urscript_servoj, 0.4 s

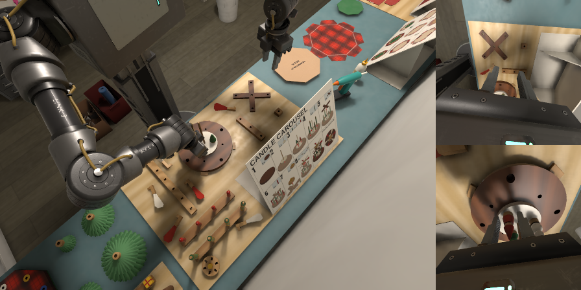R joints 77 24 -118 113 -49 -25 -94, 392 -111 69, 4 23 -97, -99 10 -2, 36. L joints 109 35 -115 122 -70 6 69, 450 240 281, 0 0 -100, 96 -28 0, 40. Torso joints 818. Base. Camera 712 -303 877, -31 28 -91, 77 63 -7
servoj([1.3381, 0.4186, -2.0519, 1.9784, -0.8510, -0.4302, -1.6357]) # right
rq_move(171) # right
servoj([1.9095, 0.6085, -2.0021, 2.1326, -1.2290, 0.1102, 1.1988]) # left
rq_move(163) # left
set_torso([0.818])
set_base([0.000, 0.000, 0.0000])

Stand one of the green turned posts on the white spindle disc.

servoj([1.4645, 0.4719, -2.0115, 2.1236, -0.9440, -0.3709, -1.5195]) # right
servoj([1.9093, 0.6085, -2.0022, 2.1318, -1.2289, 0.1103, 1.1979]) # left
